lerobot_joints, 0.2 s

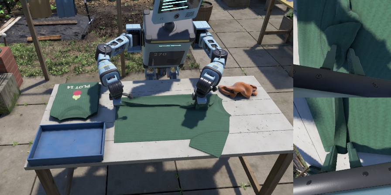R joints 133 40 -114 63 -66 104 -70, 546 -367 830, -48 0 -88, 88 0 -48, 24. L joints 124 10 -92 48 102 -102 -52, 614 117 835, -29 0 -96, 96 -1 -29, 26. Torso joints 307. Base. Camera 1715 -284 1798, -78 6 -63, 8 100 0
{"right_j1.pos": 132.6, "right_j2.pos": 39.9, "right_j3.pos": -113.6, "right_j4.pos": 63.0, "right_j5.pos": -65.5, "right_j6.pos": 104.3, "right_j7.pos": -69.9, "right_grip.pos": 22, "left_j1.pos": 123.6, "left_j2.pos": 10.2, "left_j3.pos": -91.6, "left_j4.pos": 48.0, "left_j5.pos": 101.6, "left_j6.pos": -102.2, "left_j7.pos": -51.8, "left_grip.pos": 24, "t1.pos": 306.5, "forward.pos": 0.0, "left.pos": 0.0, "turn_left.pos": 0.0}

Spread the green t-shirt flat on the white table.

{"right_j1.pos": 133.6, "right_j2.pos": 42.0, "right_j3.pos": -113.0, "right_j4.pos": 66.7, "right_j5.pos": -67.4, "right_j6.pos": 100.4, "right_j7.pos": -68.4, "right_grip.pos": 22, "left_j1.pos": 123.8, "left_j2.pos": 11.1, "left_j3.pos": -91.4, "left_j4.pos": 49.6, "left_j5.pos": 99.9, "left_j6.pos": -99.4, "left_j7.pos": -51.4, "left_grip.pos": 24, "t1.pos": 306.5, "forward.pos": -0.1, "left.pos": -0.2, "turn_left.pos": 0.0}
